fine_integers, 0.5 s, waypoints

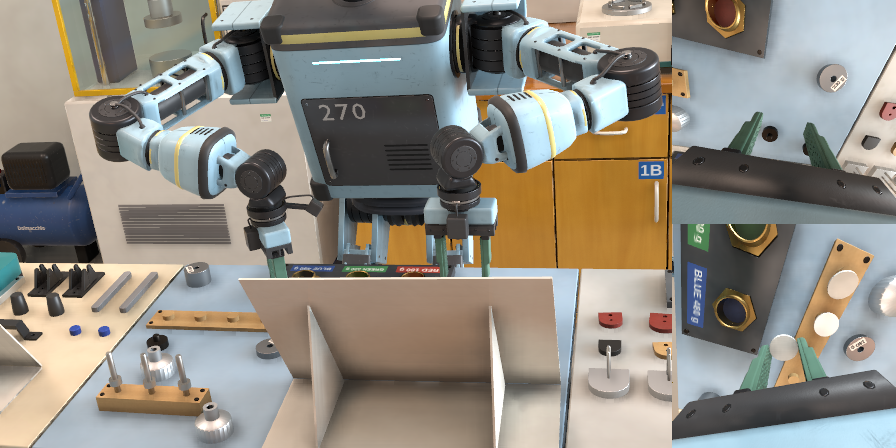R 410 -116 63, 0 0 -100, 84 54 0, 37. L 447 229 111, 0 -1 -100, 0 100 -1, 58. Base. Camera 1873 501 862, -87 -29 -41, -27 96 -12
40980,-11644,6279,-15055,-27564,-61,3697,44663,22930,11065,16,31404,-132,5793,0,0,0

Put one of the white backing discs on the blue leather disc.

33079,-10103,6879,-15040,-27521,-9,3296,44764,23034,11132,-176,31370,-28,5792,13,-4,0
